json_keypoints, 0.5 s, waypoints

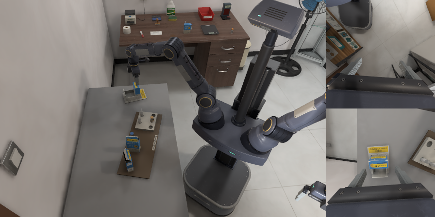R 118 -701 980, 2 -1 -100, 56 83 0, 84. L 376 421 1089, 0 0 -100, 0 100 0, 110. Base. Camera 936 130 1930, -55 -40 -73, -59 81 0
{"right": {"points": [116.2, -700.1, 1100.0, 88.6, -744.1, 979.9, 147.5, -657.9, 980.1]}, "left": {"points": [376.4, 420.6, 1208.8, 376.2, 485.7, 1088.8, 376.2, 355.7, 1088.7]}, "base": [0.0, 0.0, 0.000]}

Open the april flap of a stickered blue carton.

{"right": {"points": [234.3, -580.0, 1105.7, 265.0, -633.6, 990.3, 274.7, -529.6, 991.9]}, "left": {"points": [376.3, 421.2, 1208.6, 376.2, 486.2, 1088.5, 376.2, 356.2, 1088.6]}, "base": [0.0, 0.1, 0.000]}
